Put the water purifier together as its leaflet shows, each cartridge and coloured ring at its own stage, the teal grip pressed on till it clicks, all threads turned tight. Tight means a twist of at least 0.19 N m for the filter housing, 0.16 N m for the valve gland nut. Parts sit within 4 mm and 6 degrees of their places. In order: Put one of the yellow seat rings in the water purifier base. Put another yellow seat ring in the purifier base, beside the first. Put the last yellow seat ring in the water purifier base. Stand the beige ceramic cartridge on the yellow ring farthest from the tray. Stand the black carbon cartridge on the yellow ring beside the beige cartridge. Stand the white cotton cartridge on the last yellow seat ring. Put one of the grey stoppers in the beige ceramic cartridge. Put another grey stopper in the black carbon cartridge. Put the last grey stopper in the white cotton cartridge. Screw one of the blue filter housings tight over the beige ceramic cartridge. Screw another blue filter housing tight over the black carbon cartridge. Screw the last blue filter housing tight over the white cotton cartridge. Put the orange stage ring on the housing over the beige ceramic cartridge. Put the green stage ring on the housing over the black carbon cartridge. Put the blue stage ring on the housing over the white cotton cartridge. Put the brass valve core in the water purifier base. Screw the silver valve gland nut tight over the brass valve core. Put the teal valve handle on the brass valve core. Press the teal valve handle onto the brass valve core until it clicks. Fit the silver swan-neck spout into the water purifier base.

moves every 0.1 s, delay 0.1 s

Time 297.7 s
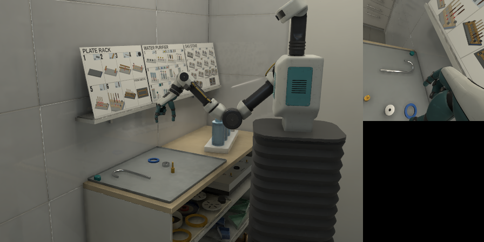C514 R481604674500600500406500465048t515504625i515589626m506544574r490541566l479539559e563599661

hold
hold
R497511497500501500500
R493525495500502500500
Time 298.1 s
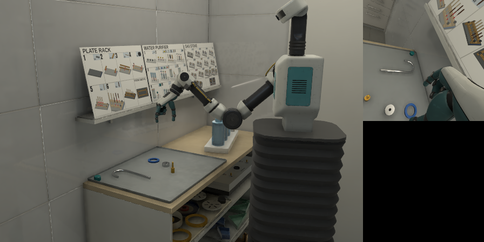C514 R481604675500600500406500465048t515504625i515589626m506544574r490541566l479539559e564599661

R489541494500504500500
R485548497500504501500
R482553503500505501500
R480552511500505501500
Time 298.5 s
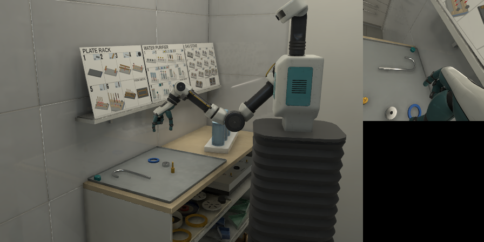C514 R476621673500600500405500469048t515504625i515589626m506544574r490541566l479539559e567602659

R480544524501504501500
R480536535501503501500
R483537537
R487541531
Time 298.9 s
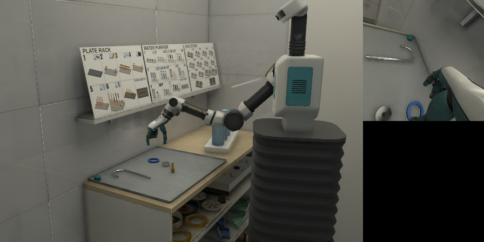C514 R467639684500600500403500474048t515504625i515589626m506544574r490541566l479539559e564599667

R493540519500501501500
R497531508
R500518501
hold
